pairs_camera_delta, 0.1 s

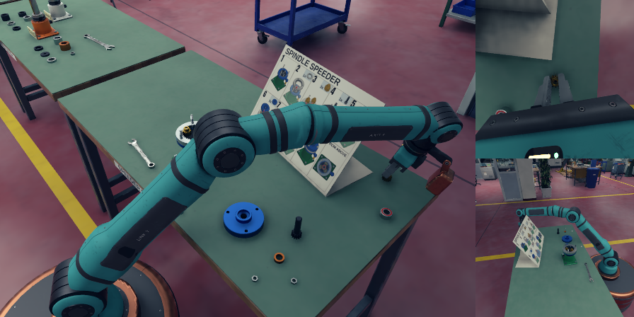R 448 39 1097, -24 57 78, 63 -52 58, 15. Camera 789, -1 -75 -66

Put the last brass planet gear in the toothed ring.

position x=+0 y=-4 z=-3 rotation rx=+0.0 ry=-0.3 rz=-0.1 grip=-5
